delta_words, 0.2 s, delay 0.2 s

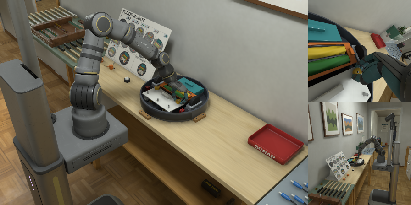R 114 854 1193, -9 99 4, 93 10 -36, 16, tips 13 26 104, 20 53 105, 6 56 105. Base. Camera 922, 0 59 81, 100 -1 0

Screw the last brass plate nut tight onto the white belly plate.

R near 1 tipnear 3 cw 25 tipright 4 close 15t502524490i498488496m499486494 B500500500
